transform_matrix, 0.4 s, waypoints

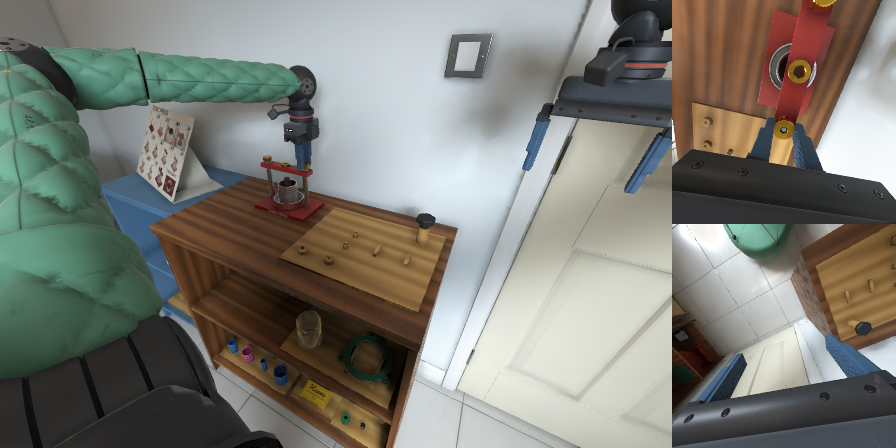R 639 62 1110, 0 0 -100, 0 100 0, 110. L 643 669 972, -1 0 -100, 97 25 -1, 26. Camera 126 66 1261, 62 57 -54, 68 -74 0
right matrix: -1.000 0.000 -0.002 0.639 0.000 1.000 -0.003 0.062 0.002 -0.003 -1.000 1.110; gripper: 0.110
left matrix: -0.253 0.967 -0.007 0.643 0.967 0.253 0.003 0.669 0.004 -0.006 -1.000 0.972; gripper: 0.026

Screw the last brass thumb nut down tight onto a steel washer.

right matrix: -1.000 0.000 -0.003 0.639 0.000 1.000 -0.003 0.062 0.003 -0.003 -1.000 1.110
left matrix: 0.612 0.791 -0.004 0.644 0.791 -0.612 -0.001 0.669 -0.003 -0.003 -1.000 0.972; gripper: 0.016
